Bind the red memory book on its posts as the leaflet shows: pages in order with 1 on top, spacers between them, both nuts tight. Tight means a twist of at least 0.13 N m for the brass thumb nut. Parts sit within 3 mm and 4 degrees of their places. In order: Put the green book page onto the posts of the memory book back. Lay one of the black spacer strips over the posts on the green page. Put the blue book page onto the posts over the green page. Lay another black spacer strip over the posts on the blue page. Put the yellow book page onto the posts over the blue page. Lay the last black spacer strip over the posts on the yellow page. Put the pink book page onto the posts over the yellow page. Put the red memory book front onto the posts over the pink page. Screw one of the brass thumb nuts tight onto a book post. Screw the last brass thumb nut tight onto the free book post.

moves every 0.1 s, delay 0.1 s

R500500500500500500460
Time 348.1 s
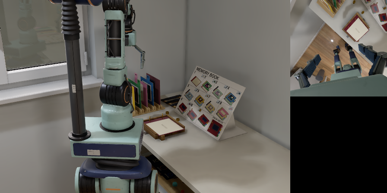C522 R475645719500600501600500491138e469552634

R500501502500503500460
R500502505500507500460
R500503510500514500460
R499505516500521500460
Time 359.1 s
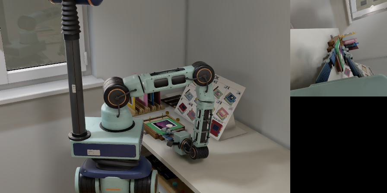C522 R523723688454514588493401512024e556627635

R507487488
R505472490500500500514
R503469493
R502474497
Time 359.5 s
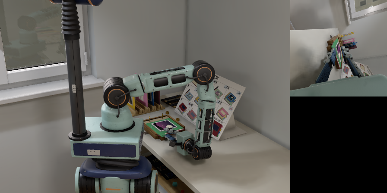C522 R526718682454514588493401512025e556622632

R501485499
hold
hold
hold
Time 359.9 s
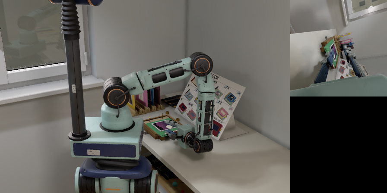C522 R526711681454514588493401512038e554615632

hold
hold
B500501498
B502504494
B505507487
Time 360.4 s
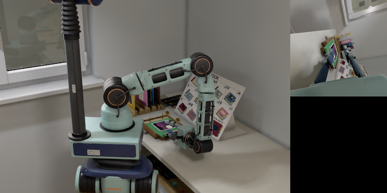C522 R526711681454513588494401512038e554615632

B507511479
B509515471
B511519465
B513523459
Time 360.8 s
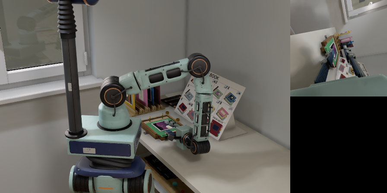C522 R526711681458513590494401512038e550615630

B515525455
B517528449
B519530444
B520532441
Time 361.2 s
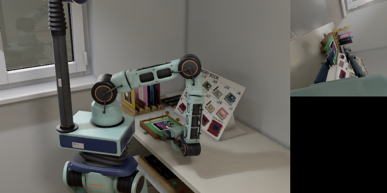C522 R524711680472513595496401513038e541615626

B521533437
B522534435
B523536432
B523536432
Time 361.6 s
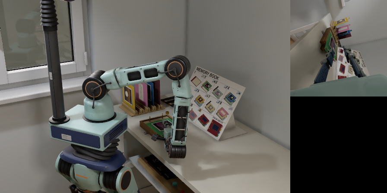C522 R522711678491513599499401513038e528615622

B523536432
B523536433
B522535434
B522534436
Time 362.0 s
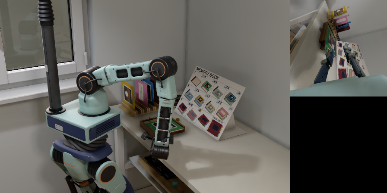C522 R519711678512513598501401513038e514615622

B521533439
B519531442
B517528447
B516526451
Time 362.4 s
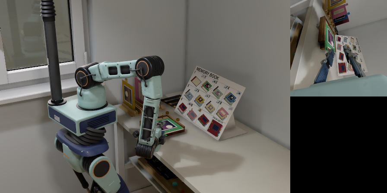C522 R517711678530513594504401513038e501615624

B514524456
B512520463
B510516470
B508513476
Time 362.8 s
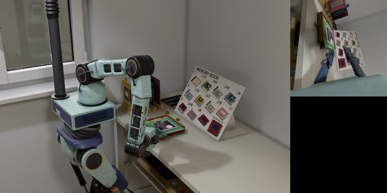C522 R515711678543513589505401512038e492615627

B505510483
B503506490
hold
hold
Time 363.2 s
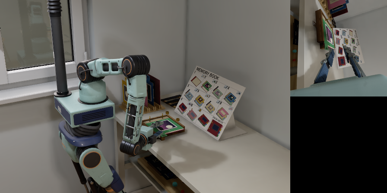C522 R514711678548513587506401512038e488615628

hold
hold
R501499506500497497500
R502499514500492493500
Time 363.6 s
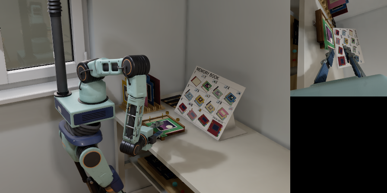C522 R514711678548513587506401512038e488615628

R504498524499487488500
R505497532499482483500
R504496536499480481500
R504496537499480481500
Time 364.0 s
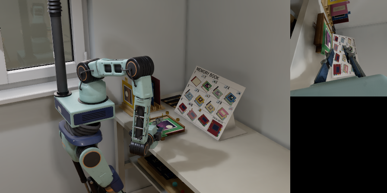C522 R516710688532507595486402512038e493618632

R505496537499479481500
R505497538499479480500
R505497537500479480500
R504497537500480481500
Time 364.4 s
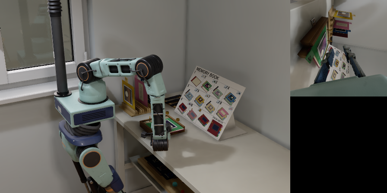C522 R518709705501503600455411503038e503620641

R504498537499480481500
R504498537499480480500
R505498537500479480500
R505498537500479480500
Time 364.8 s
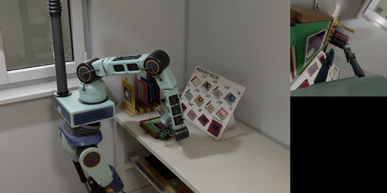C522 R520708721471508595432428485038e511619655

R504498536500480480500
R504498537500480480500
R505499537500480480500
R505499536500480480500
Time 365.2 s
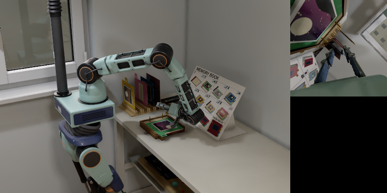C522 R522707738446521582422451461038e517616671

R505498536500480480500
R505499536500480480500
R505499536500480480500
R505499537500479480500
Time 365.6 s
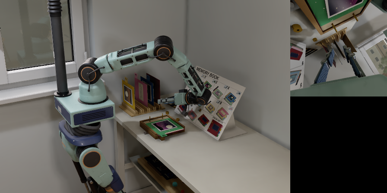C522 R524706754432539562427475436038e519612689

R505499537500480480500
R506499537501480480500
R506499537501480480500
R506499538501479480500
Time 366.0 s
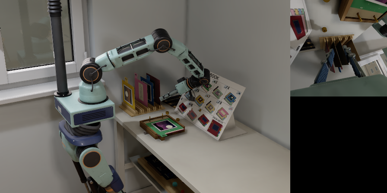C522 R527706771431560540447495416038e517608707

R505499538501479480500
R506500538501480480500
R506500539501480480500
R506500540501479480500
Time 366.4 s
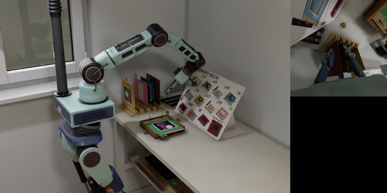C522 R529705788443580520477508403038e511605725

R507501541501479480500
R508502542501479480500
R509503543501479481500
R509503543501479481500
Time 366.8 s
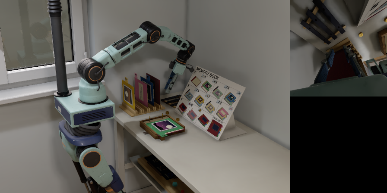C522 R532705806465594506513511401038e503606741

R509504542501479481500
R509503540501480482500
R507503531501485486500
R505502520501490491500
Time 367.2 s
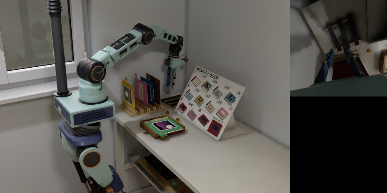C522 R536706825491600500546504411038e494612756

R503501509
R501500502501499499500
hold
hold
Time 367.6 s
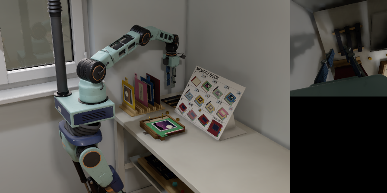C522 R538707830500600500554500416038e491614759

R501507499
R502516498
R503526497500501499500
R503531497
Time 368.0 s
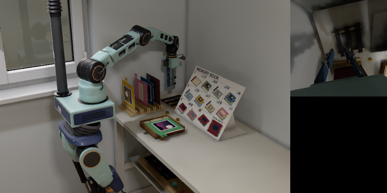C522 R538710830500600500554500416038e492615759

R502529498
R501525498
R501520499
R500516500
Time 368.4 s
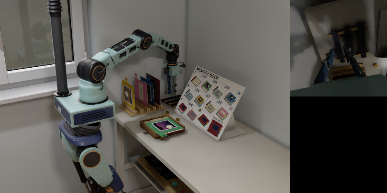C522 R539722829500600500553500415038e493621760

R500508501
R500503500
R500500500
R500500500500500500462
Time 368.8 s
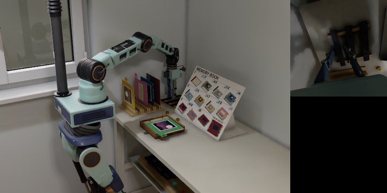C522 R539727829501600500553500415038e493623761

hold
hold
hold
hold
